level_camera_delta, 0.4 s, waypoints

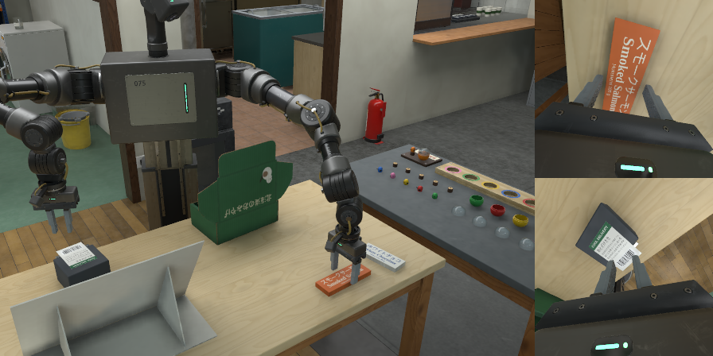R -575 745 1194, 0 100 0, -99 0 -10, 30. L 224 888 1182, 0 100 0, -59 0 80, 71. Base. Camera 916, 0 44 90, 100 0 0

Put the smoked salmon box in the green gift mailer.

R499500500 L500512500500499500495 B500500501
